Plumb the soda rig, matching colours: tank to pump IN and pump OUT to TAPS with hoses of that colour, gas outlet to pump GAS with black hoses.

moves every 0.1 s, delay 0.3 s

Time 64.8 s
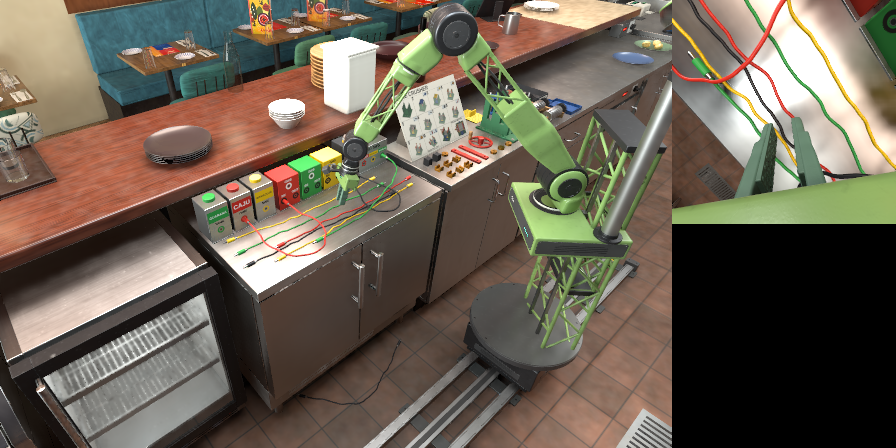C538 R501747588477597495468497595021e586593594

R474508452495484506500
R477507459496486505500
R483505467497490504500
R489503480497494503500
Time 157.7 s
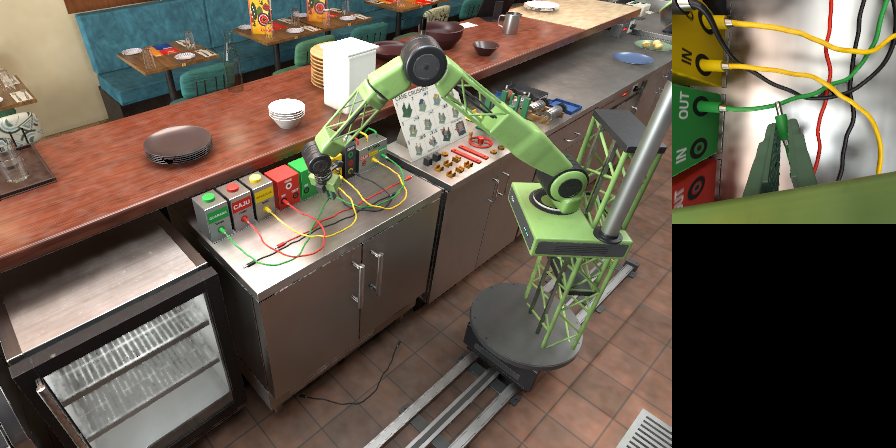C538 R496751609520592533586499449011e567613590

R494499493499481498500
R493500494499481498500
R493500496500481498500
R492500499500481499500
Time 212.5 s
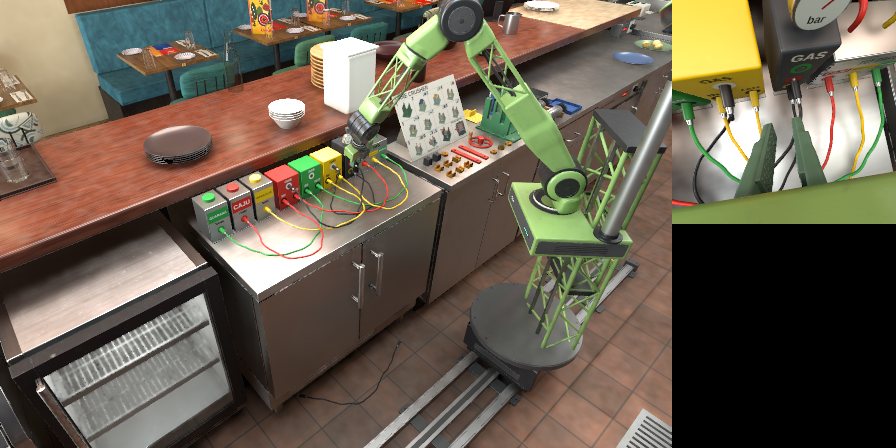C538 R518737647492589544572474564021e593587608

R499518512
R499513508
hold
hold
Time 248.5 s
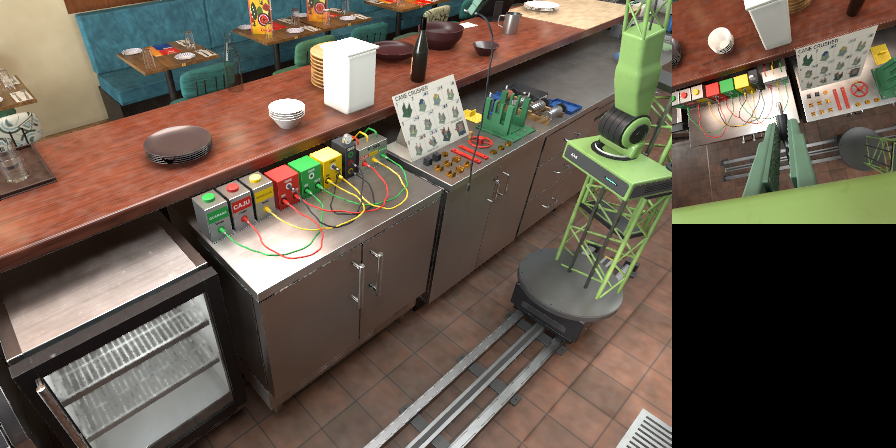C538 R606593630466585540576500565011e738533641

hold
hold
hold
hold
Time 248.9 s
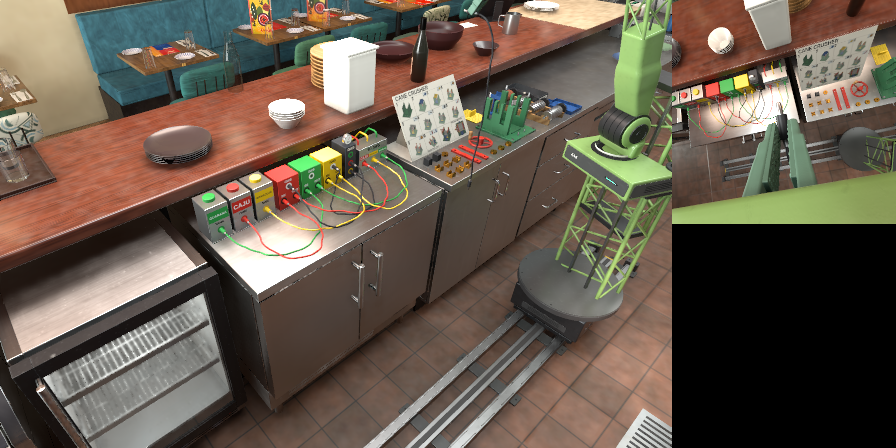C538 R606593630466585540576500565011e738533641

hold
hold
hold
hold
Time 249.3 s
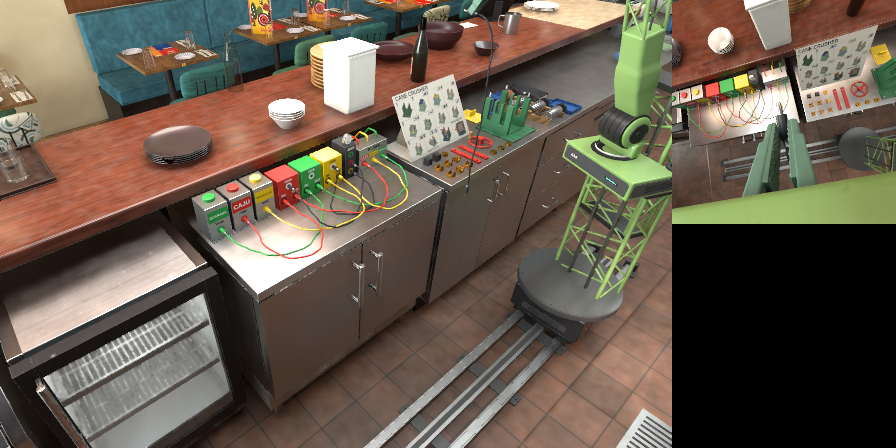C538 R606593630466585540576500565011e738533641

hold
hold
hold
hold
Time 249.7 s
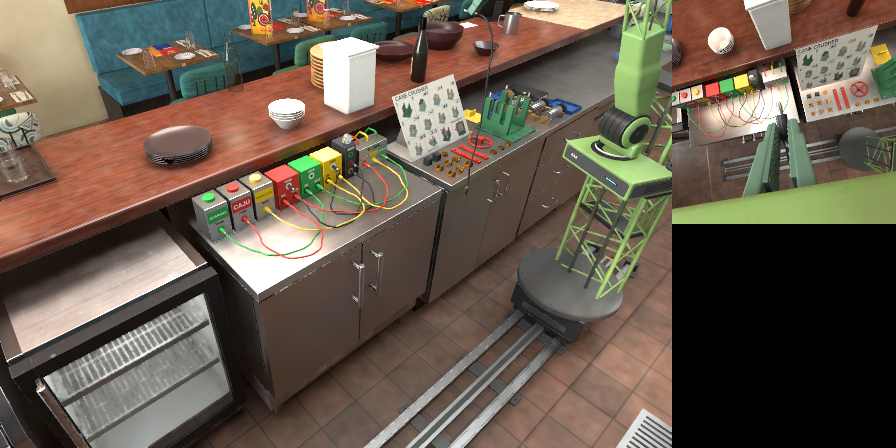C538 R606593630466585540576500565011e738533641

hold
hold
hold
hold
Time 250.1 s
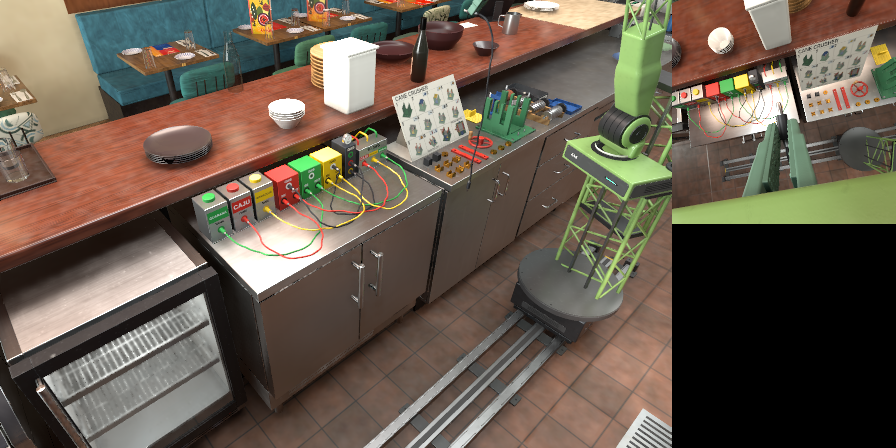C538 R606593630466585540576500565011e738533641

hold
hold
hold
hold
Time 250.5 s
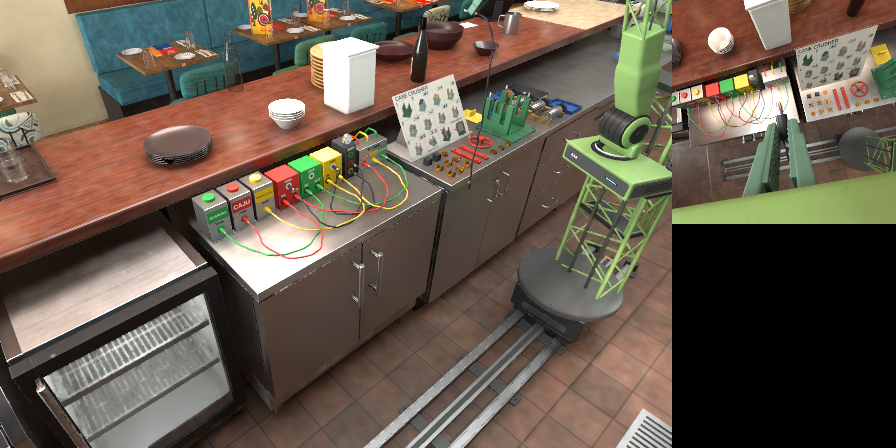C538 R606593630466585540576500565011e738533641

hold
hold
hold
hold
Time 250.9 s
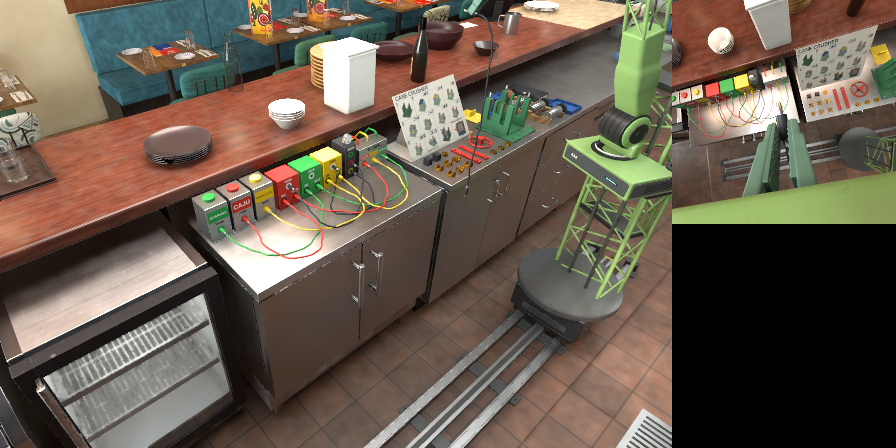C538 R606593630466585540576500565011e738533641

hold
hold
hold
hold
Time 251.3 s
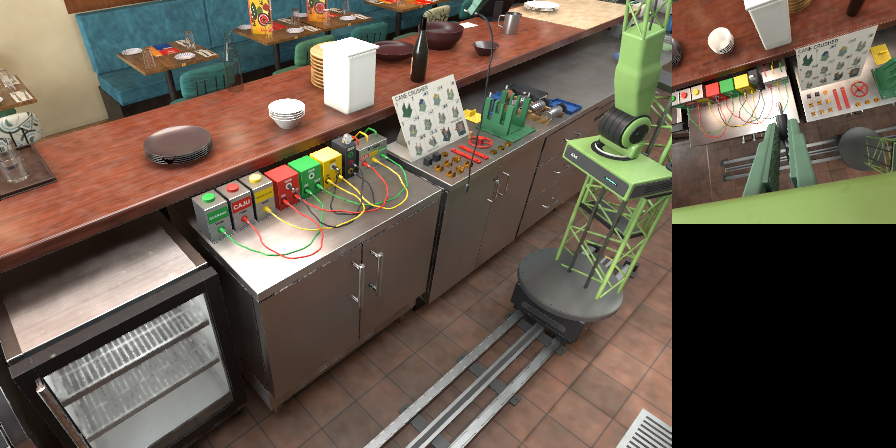C538 R606593630466585540576500565011e738533641

hold
hold
hold
hold
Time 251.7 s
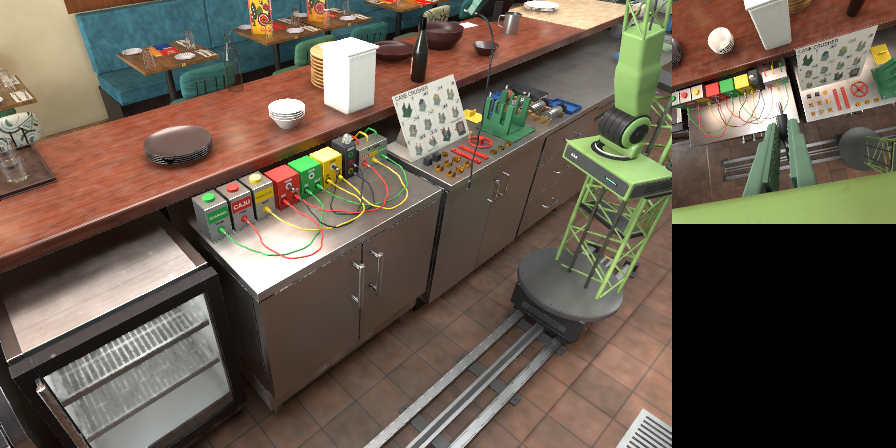C538 R606593630466585540576500565011e738533641

hold
hold
hold
hold
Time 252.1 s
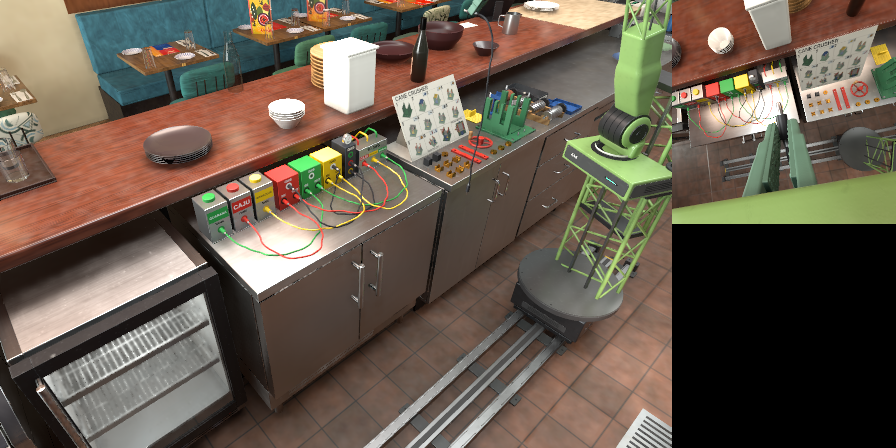C538 R606593630466585540576500565011e738533641

hold
hold
hold
hold
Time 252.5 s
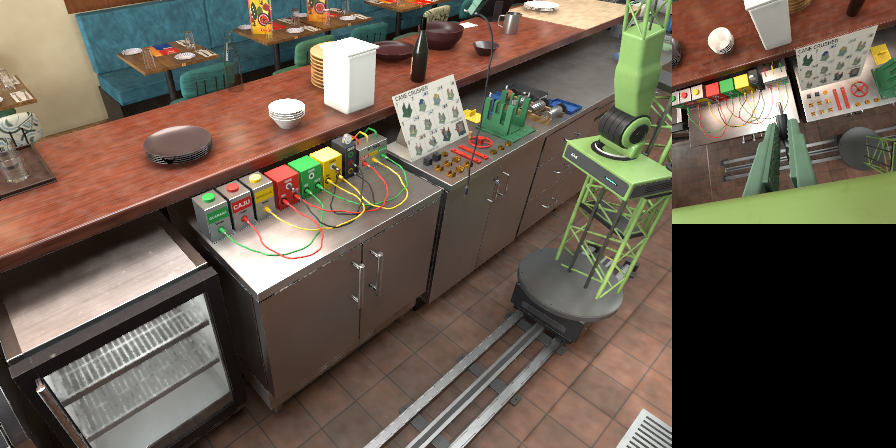C538 R606593630466585540576500565011e738533641

hold
hold
hold
hold
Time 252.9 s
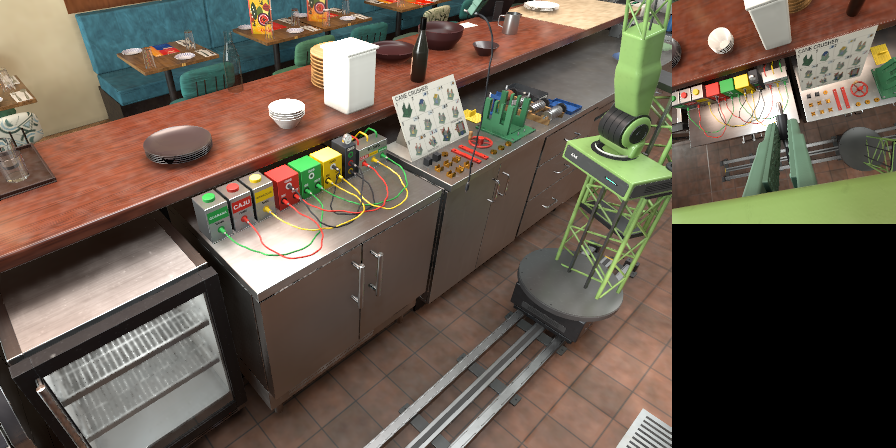C538 R606593630466585540576500565011e738533641

hold
hold
hold
hold
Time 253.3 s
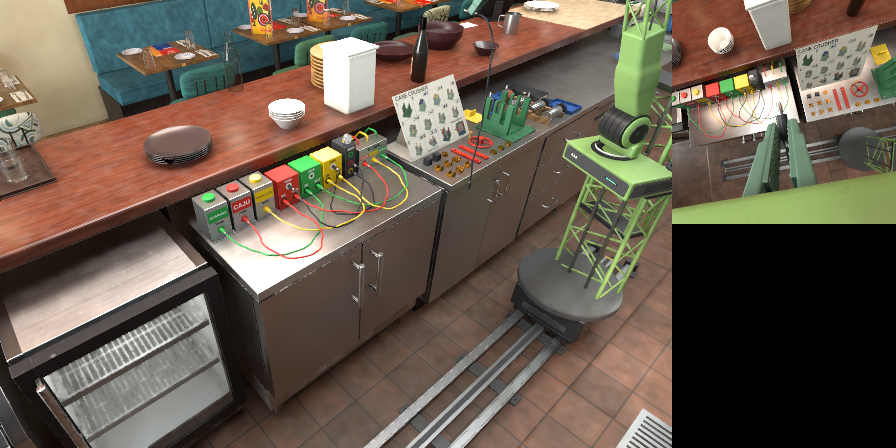C538 R606593630466585540576500565011e738533641

hold
hold
hold
hold
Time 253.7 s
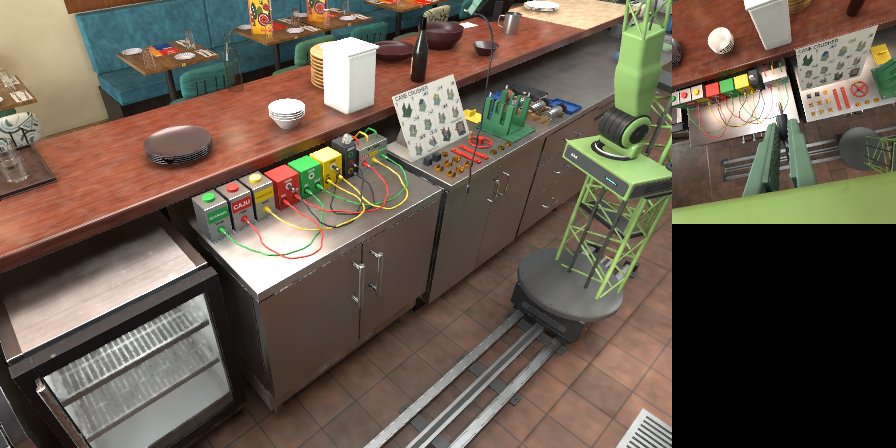C538 R606593630466585540576500565011e738533641

R495500511
R490500521
R486501528
R486501528501500500500
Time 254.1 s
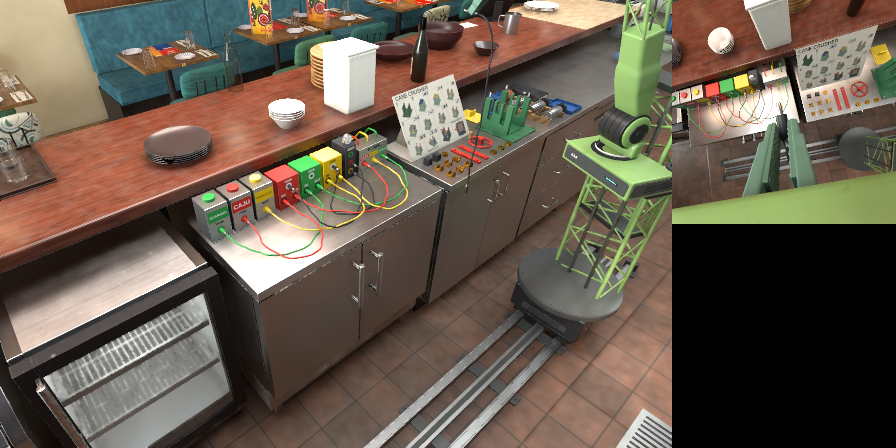C538 R606593630466585540576500565011e738533641

R485501528
R484501529
R484501529
R485501529
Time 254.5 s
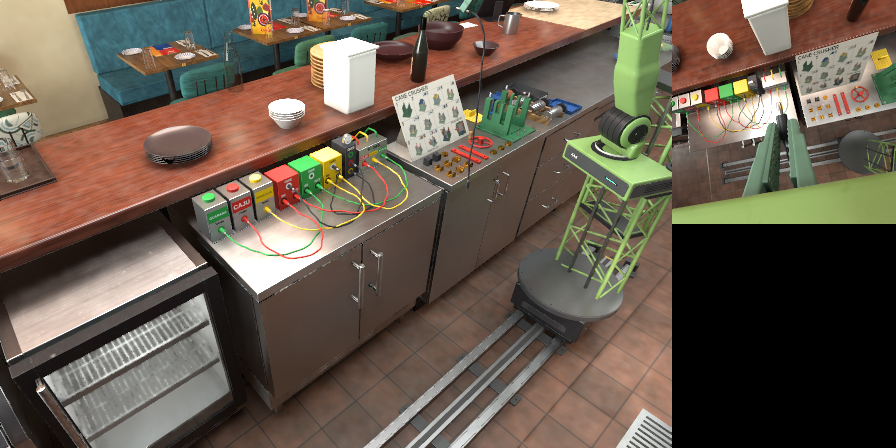C538 R601593641466585540576500565011e735534643

R484501528
R484501528
R484501529
R485501528
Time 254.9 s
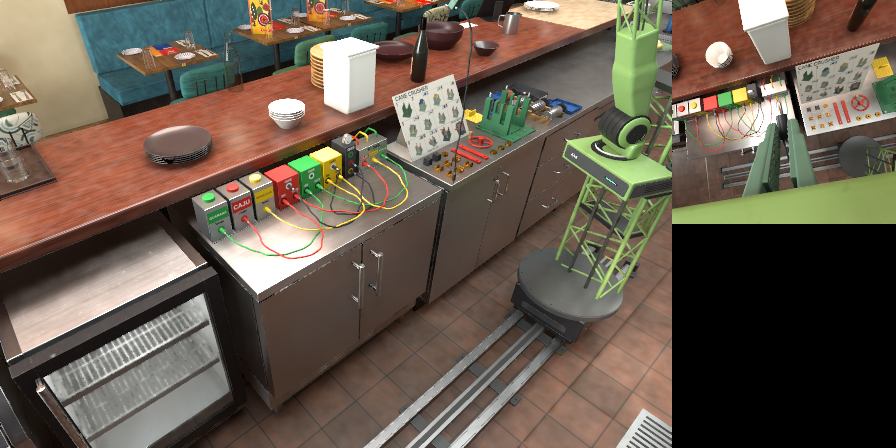C538 R595593653466585540576500565011e730535646

R485502527
R485503526
R486506524
R488509519
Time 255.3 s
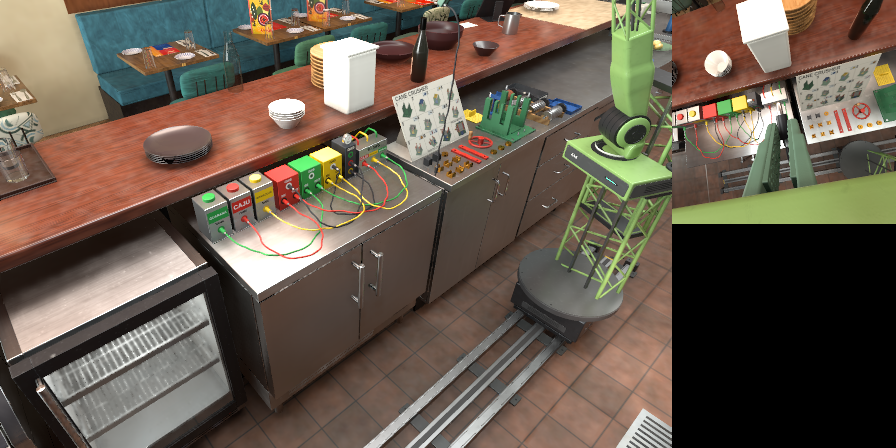C538 R588594665466585540576500565011e724537650

R488513511
R487515503
R485514493
R484512484
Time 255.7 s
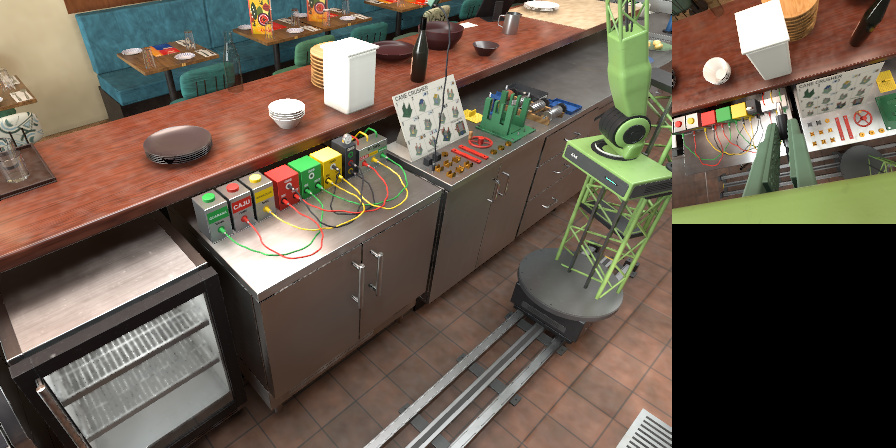C538 R582596675466585540576500565011e719539653

R481513478
R478515475499500501500
R475518472
R474519470499500501500
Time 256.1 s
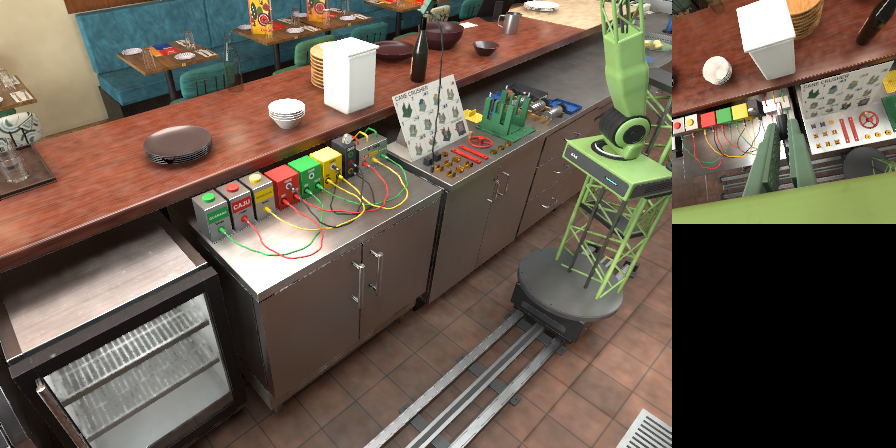C538 R576602673466585540576500565011e712541652

R472523470499500501500
R471526471498500502500
R471529471498500503500
R471532471498499503500
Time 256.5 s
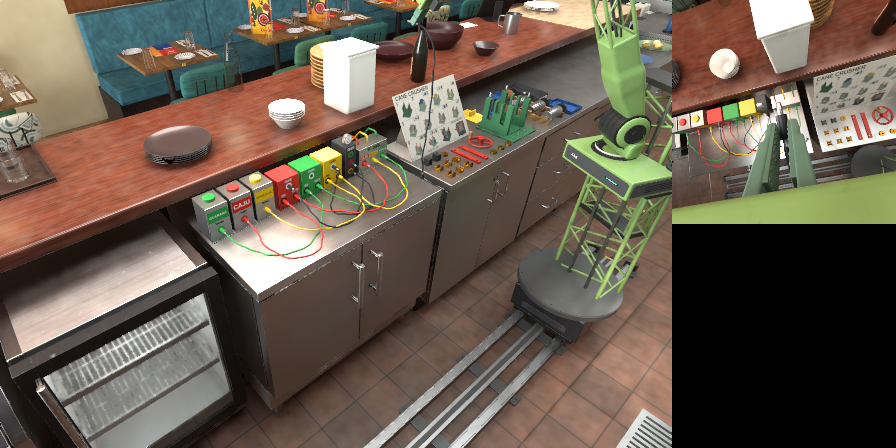C538 R565609661465585540576501565011e702546647

R470534471498499502500
R469536471497500503500
R468538472497500503500
R469537473498500503500
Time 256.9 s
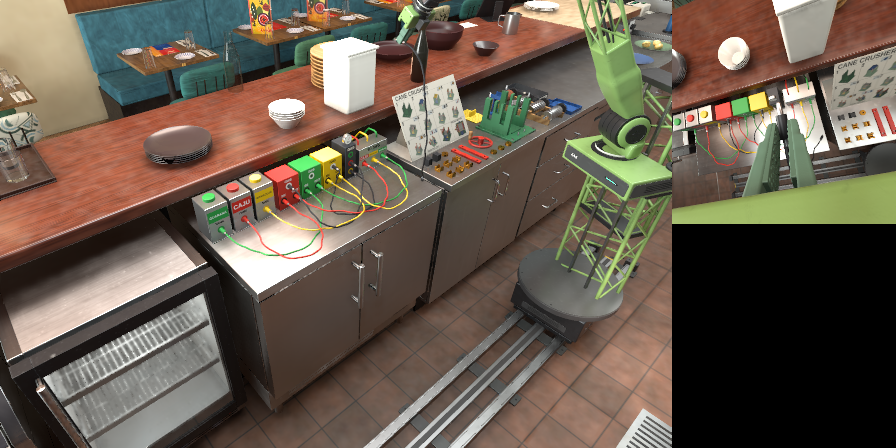C538 R553622649462585537576505565011e690553642

R469538474498500503500
R468539474497500503500
R468539475497499504500
R468539475497499504500
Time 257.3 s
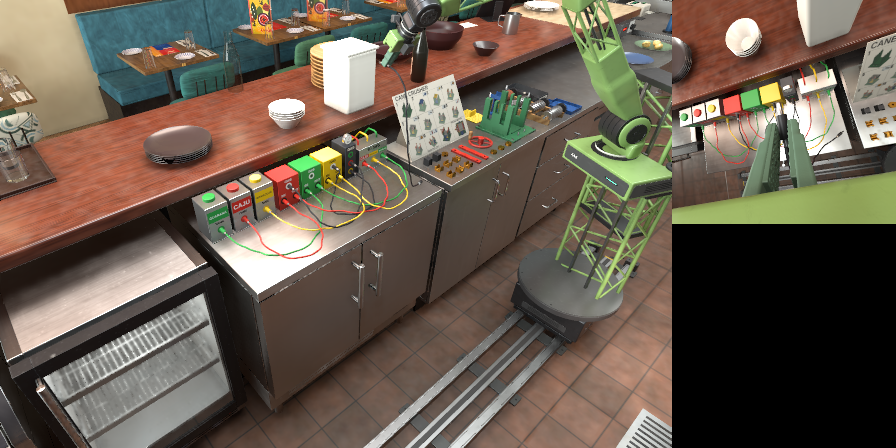C538 R540637637459585535576510564011e677563636

R468539476497500504500
R467539478497500504500
R467540479497500503500
R467539479497500503500
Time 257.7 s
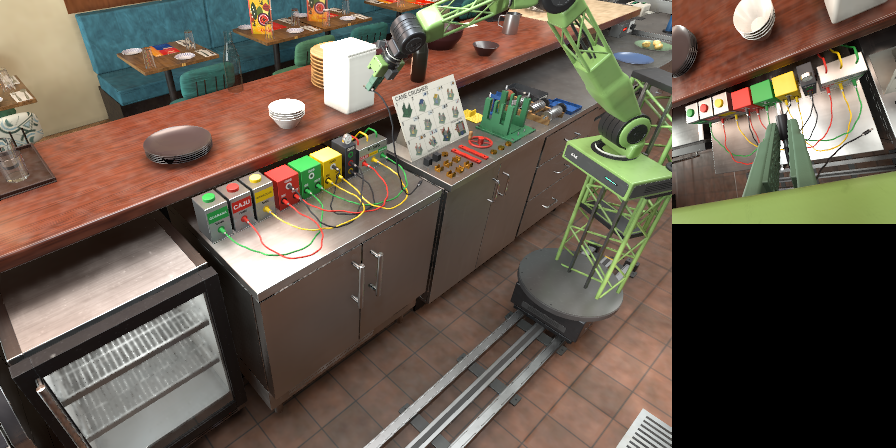C538 R526654626455584531575516564011e664575630

R465540481497499503500
R465541483498499503500
R465541485498500503500
R466542486498500503500
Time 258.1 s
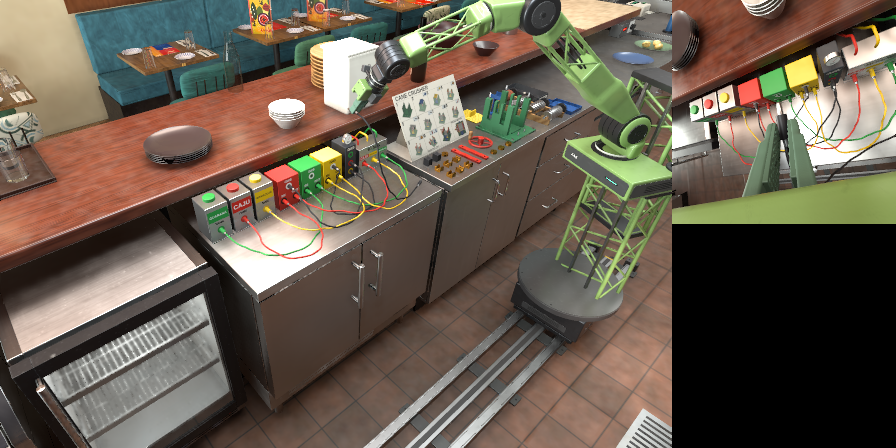C538 R512671617452583528575522563011e651590624

R469544490
R474546494499500502500
R479548499499500502500
R485549504
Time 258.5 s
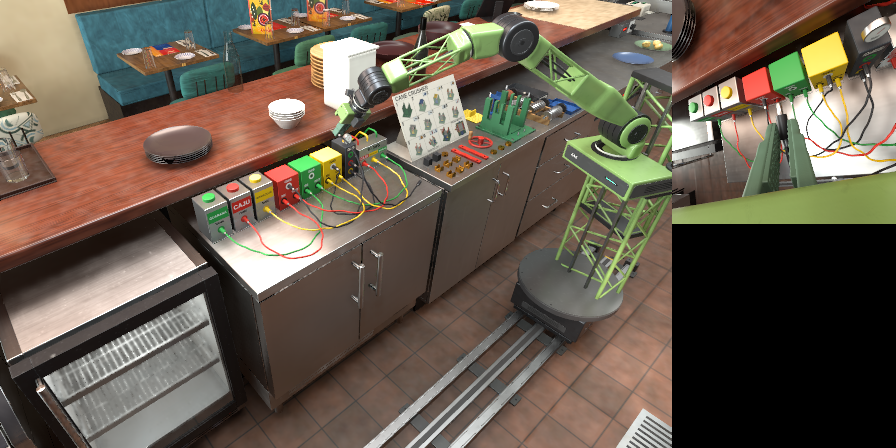C538 R497689610449582525574527562011e638608620

R490549508
R494550510
R496549512
R496547513
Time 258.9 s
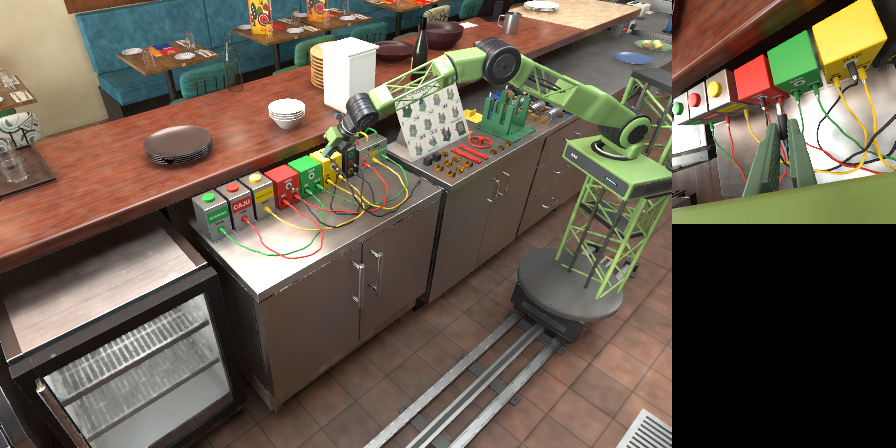C538 R488709609447581524573529562011e629625619

R493539515
R490531517
R488521516
R489515513
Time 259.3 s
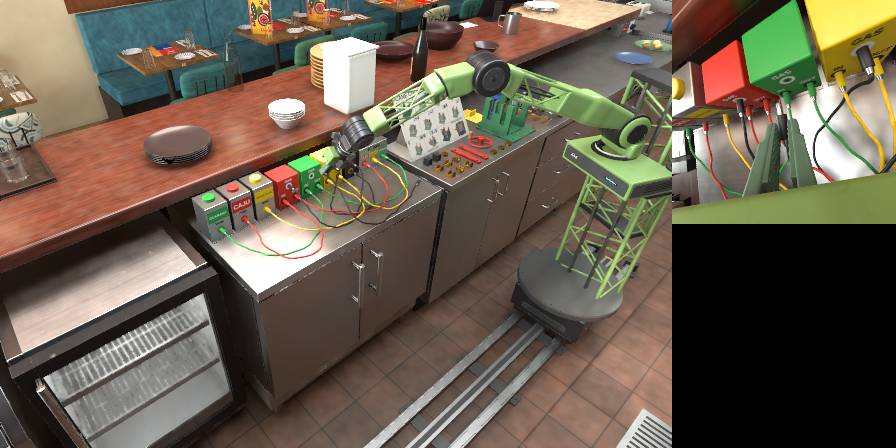C538 R485730614447581524573529562011e624636621

R493507508
hold
hold
hold
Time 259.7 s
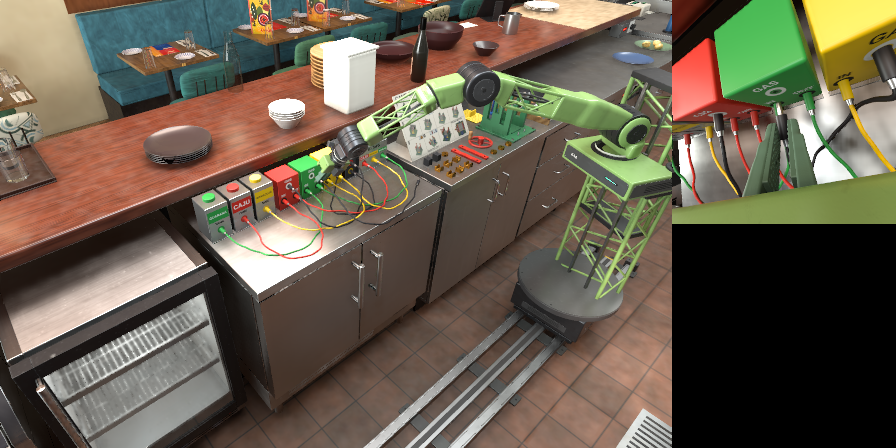C538 R481740620447582524573529562011e620646625

hold
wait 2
R498500502
R495499504
R493500506
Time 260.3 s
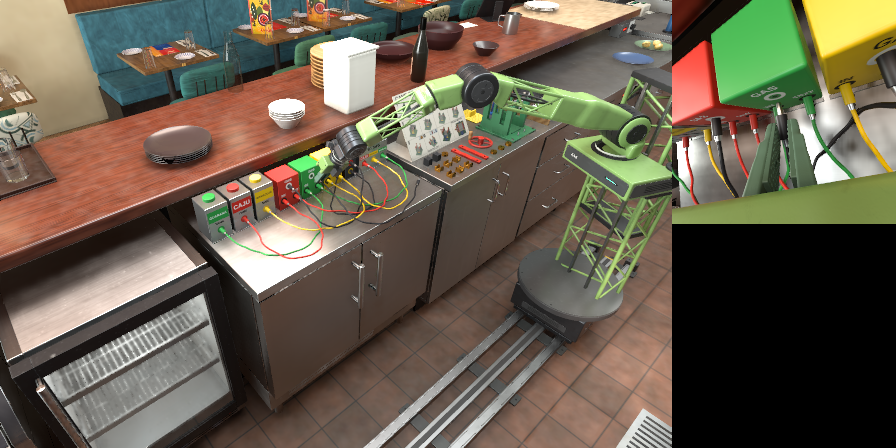C538 R480741621447581524573529562011e619647625

R493500508
R493500510500500501500
R493500512
R492501514501501501500
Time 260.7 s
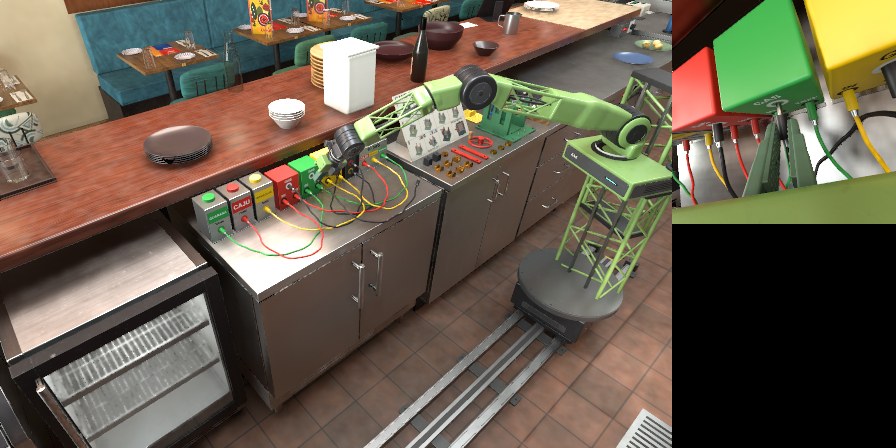C538 R478741623447581524573529562011e618649626

R492501516
R491501518502502502500
R491501518
R492502517502502502500
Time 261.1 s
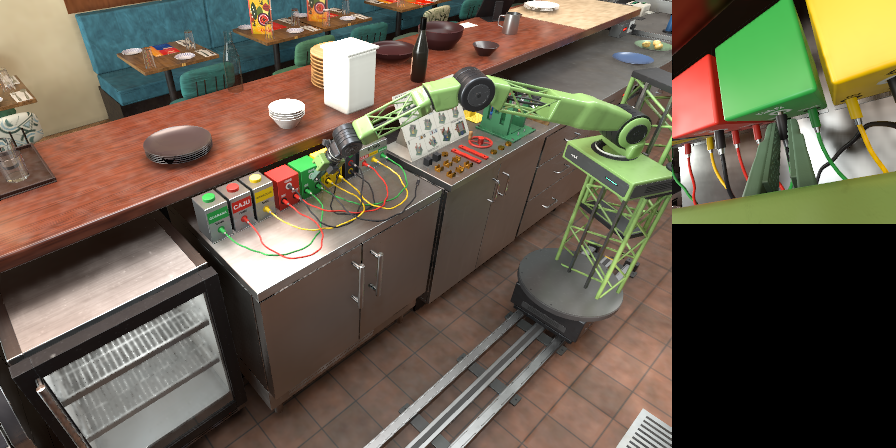C538 R476741625447581524573529562011e618651628

hold
R495501510502501501500
R499500503501500500500
R500500500
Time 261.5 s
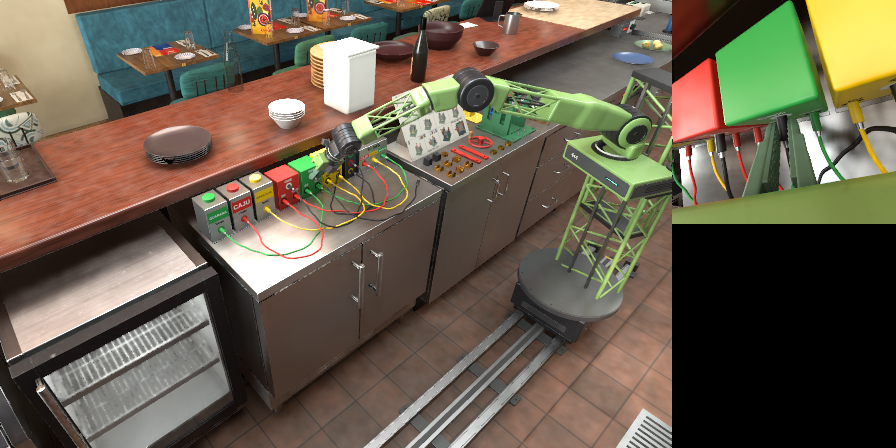C538 R476741626446581523572530562012e617652628

R501500500
R501500502501501500500
hold
R501500503
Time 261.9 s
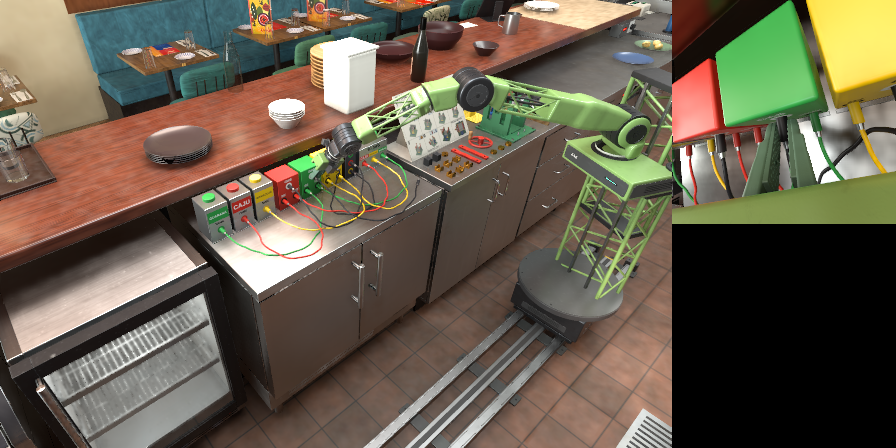C538 R476741626446581523572530562011e617651629

hold
R502500502500500500510
R502500501500500499509
hold
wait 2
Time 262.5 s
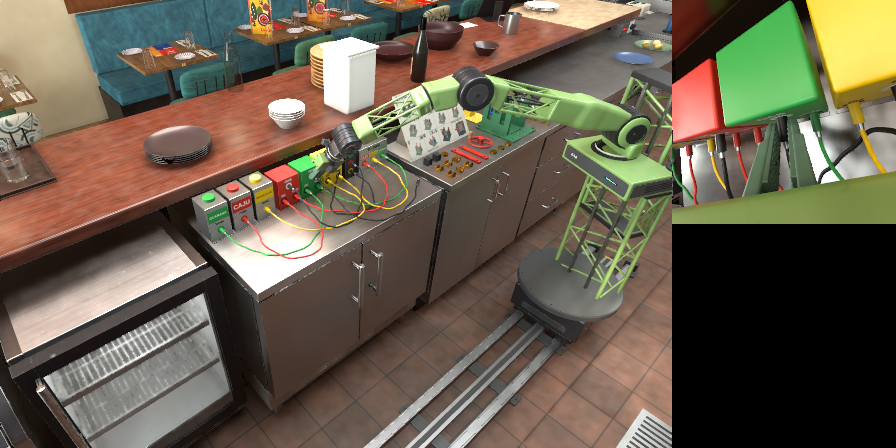C538 R476741626446581523572530562014e617651628

hold
R501498499
R508490497500501500500
R517483496500502500500
R532485500501505499500
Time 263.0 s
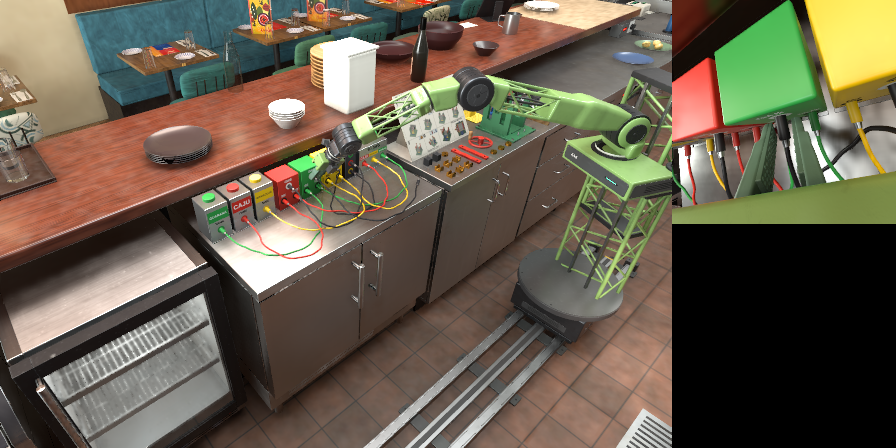C538 R476741625447581523573529562021e617651628

R544495506501510497500
R551503511501513495500
R552507513500514494500
R553510514500514494500
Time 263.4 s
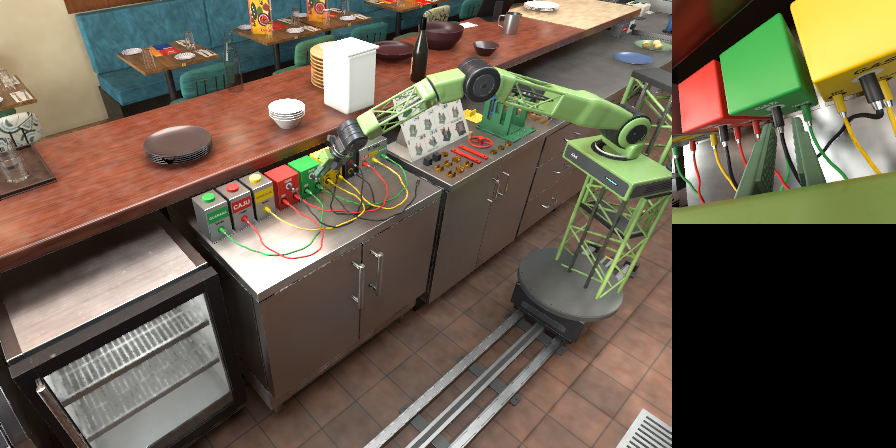C538 R483736625448582526575529560021e621640627

R554510514500514494500
R554510514500515494500
R553510514500515494500
R553510514499515494500
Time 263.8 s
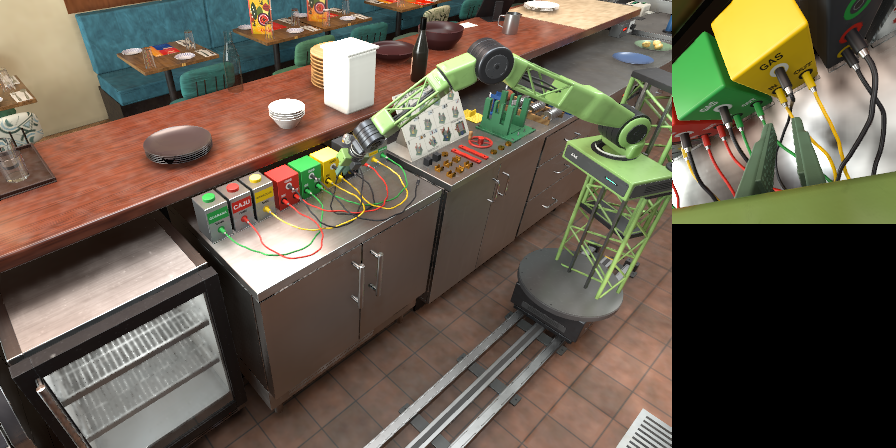C538 R505738630459584535586523545021e628625626

R554509514499515495500
R554509514499514495500
R554510513499514494500
R553510513498515494500
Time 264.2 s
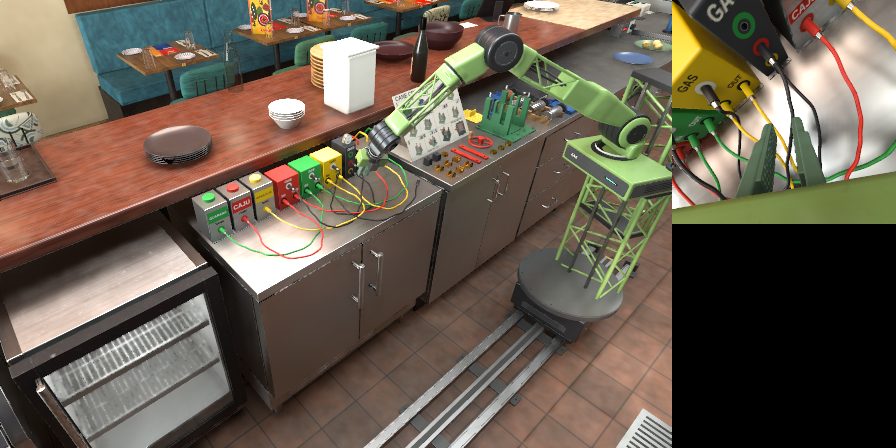C538 R528742635474587541595517525021e633615626

R553510513497516495500
R554509513497515495500
R554510513497515495500
R551510512497514495500
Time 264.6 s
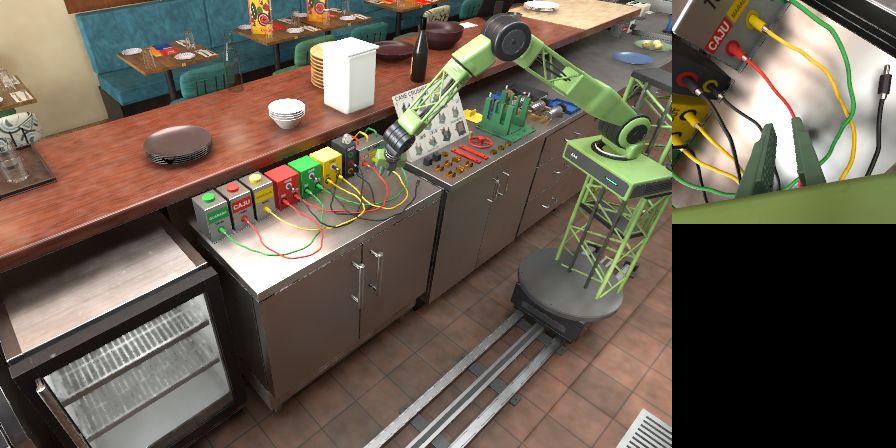C538 R550746641488589543599511505021e638607628

R548509511497513495500
R539507508498511496500
R528505506499509497500
R514503504499505498500
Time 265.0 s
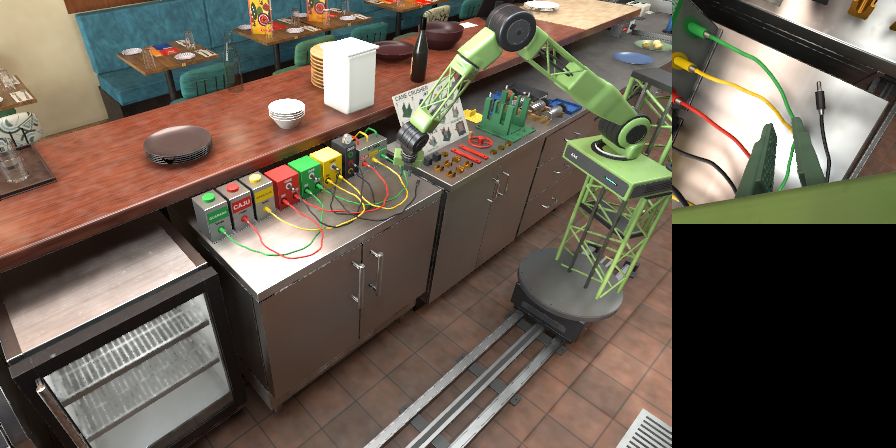C538 R573750646502591541599505484021e641601632

R505501502
hold
hold
hold
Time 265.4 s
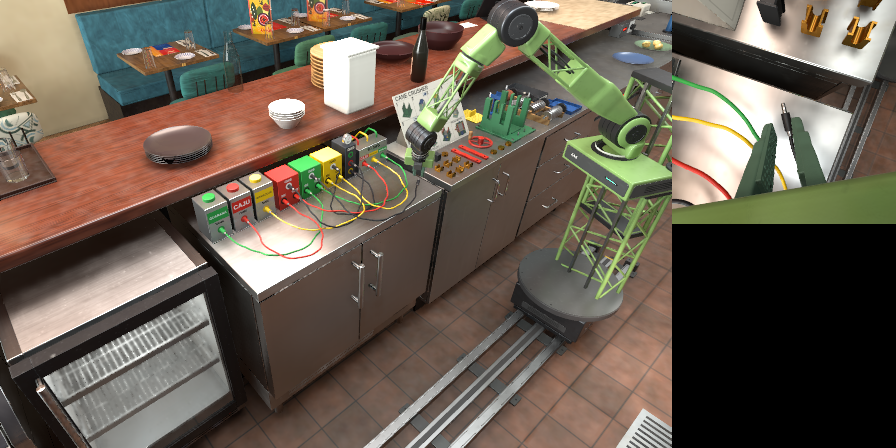C538 R585752649511592538596500472021e643598635

hold
hold
R500511500
R500521499
R499525499500501500500
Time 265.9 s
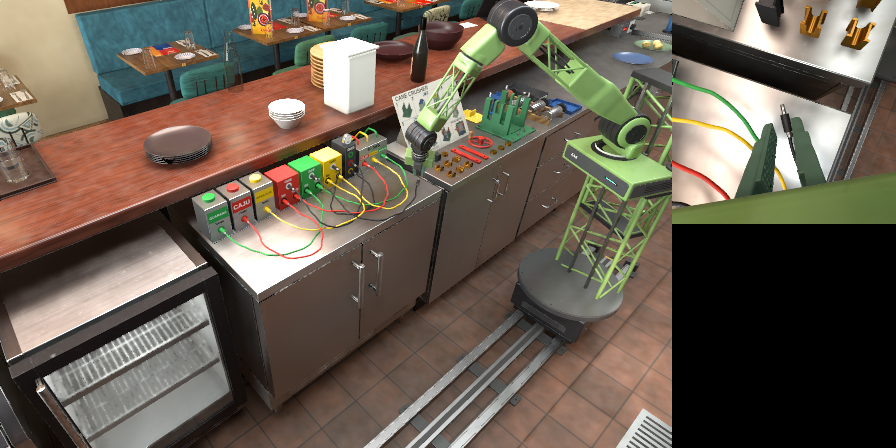C538 R585752649511592537596500472021e642598635

R499521500
R500515500
R500509500
hold
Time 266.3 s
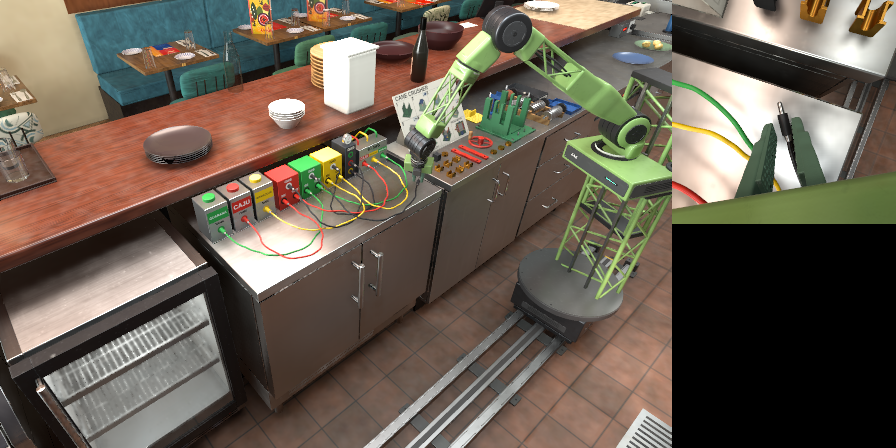C538 R585760649512592537596500471021e639603634

R500501500
hold
hold
R500501500500500500479
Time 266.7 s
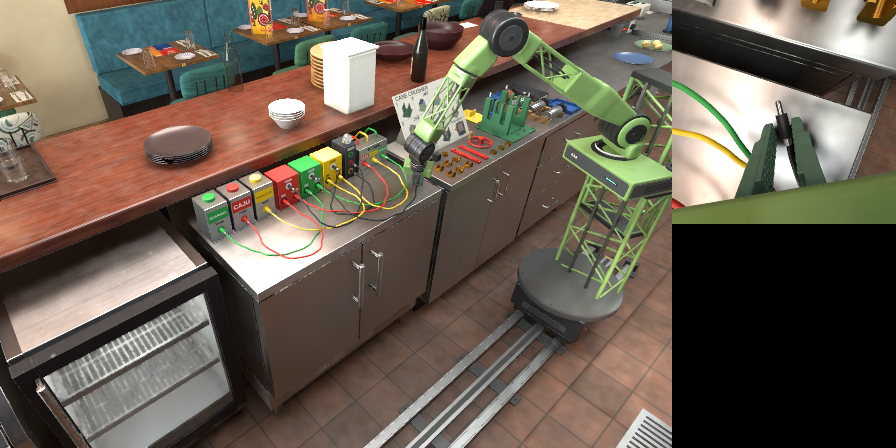C538 R585764649512592537596500471021e637606634

hold
hold
hold
hold
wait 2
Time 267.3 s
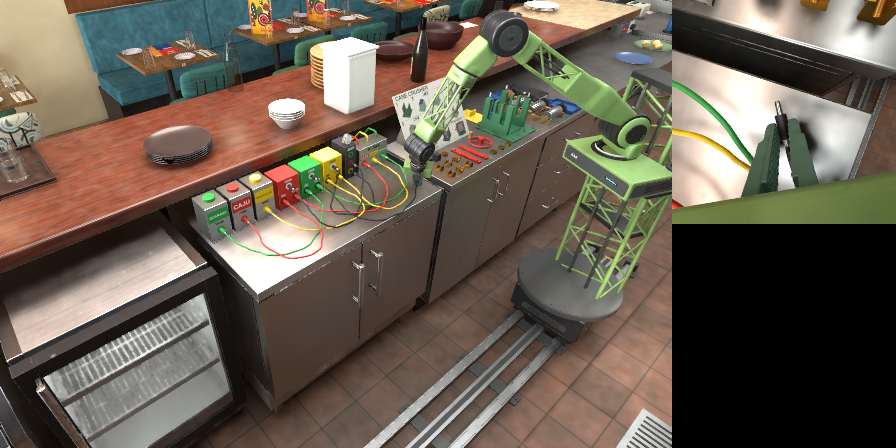C538 R585764649512592537596500471013e637607634

R500487501
R498473502500498500500
R494461507500493500500
R489458512500489500500
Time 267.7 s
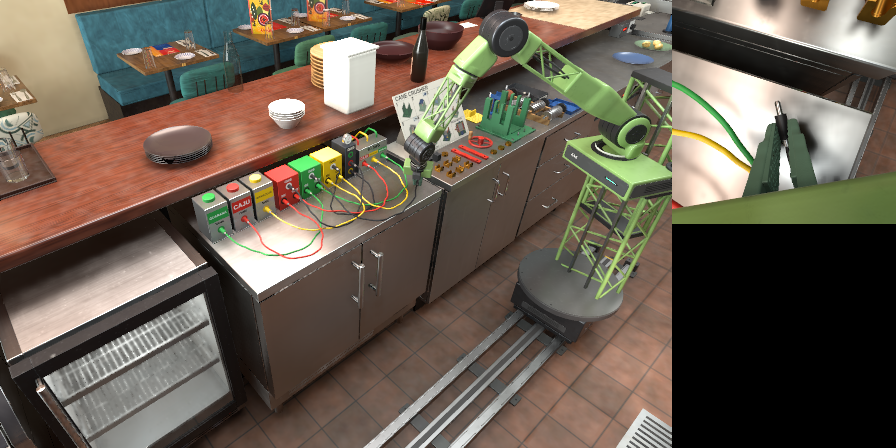C538 R585764649512592537596500471012e637607634

R484459514500485500500
R479462512500482500500
R472469505500481500500
R467476497500482500500
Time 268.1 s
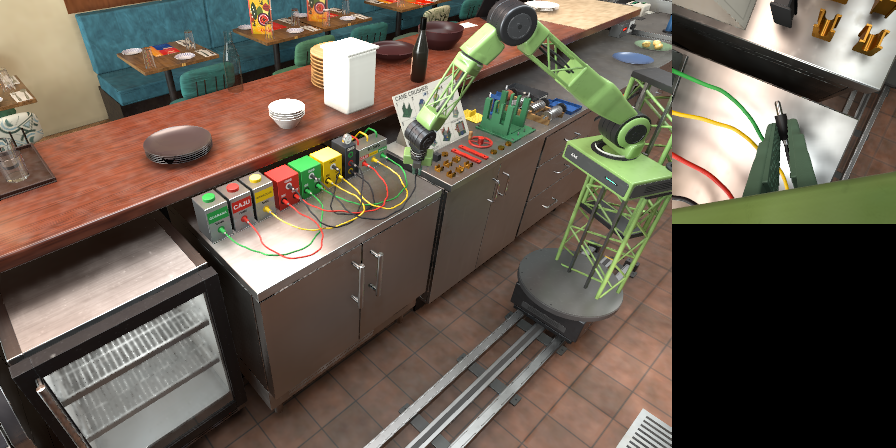C538 R583750652508592538598500479011e643597637

R462484488501482500500
R458489483501481501500
R455493482500481501500
R454495483499481500500
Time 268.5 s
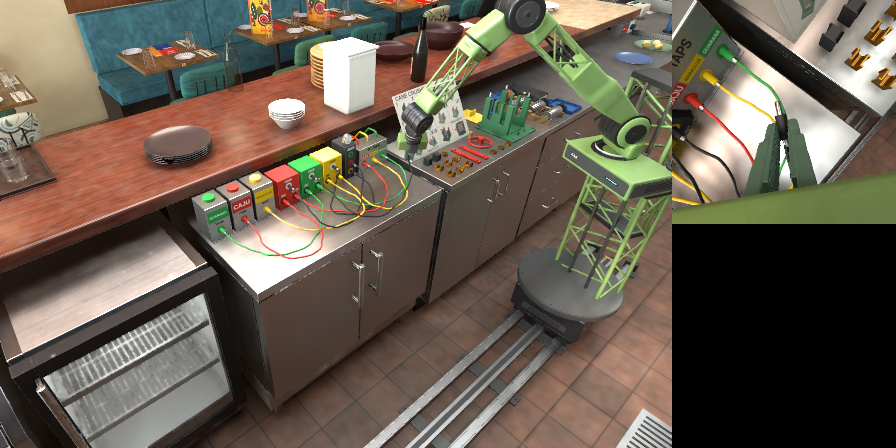C538 R572736654498592539600499506011e648590639

R453499488500481500500
R453500494500481501500
R452503503500482501500
R452505509499482501500
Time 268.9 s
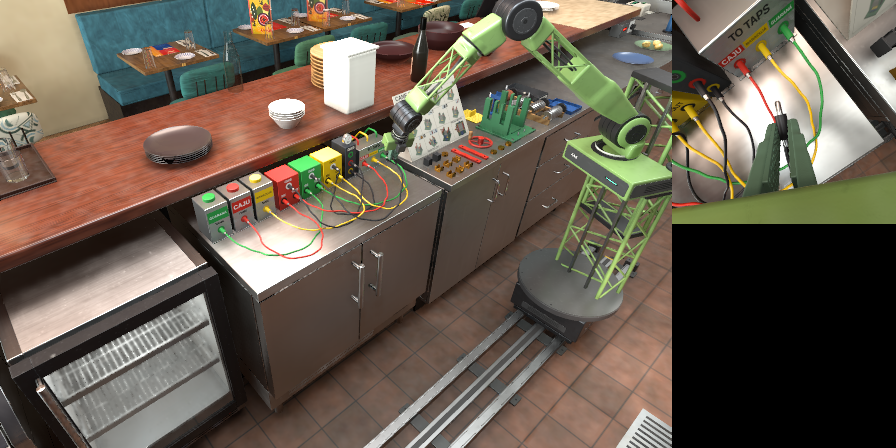C538 R553732647488592537594499533011e645595636

R457508514499485501500
R465509517500490501500
R475510517500495501500
R483509515
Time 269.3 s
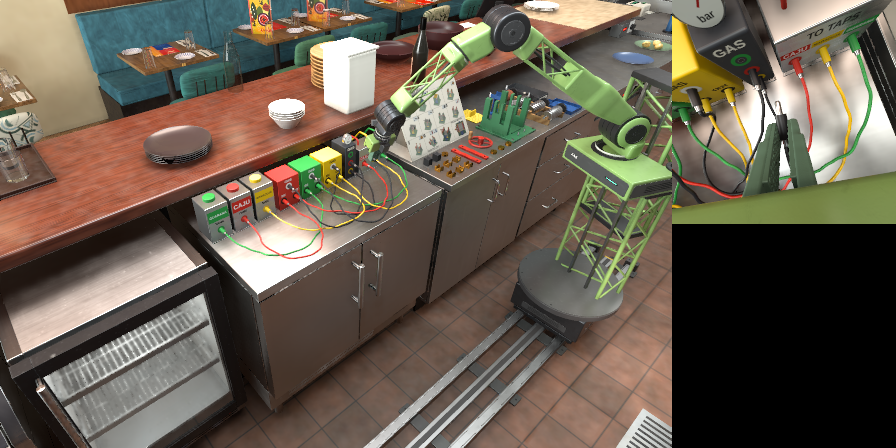C538 R533733647478592532582499557011e638605638

R492505510
hold
hold
hold
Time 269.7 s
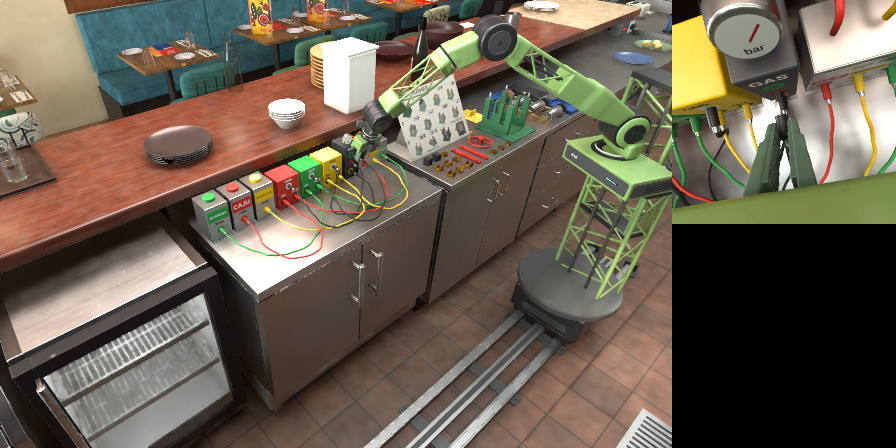C538 R521737653475592530576500565011e632613643

hold
R500500500
hold
hold
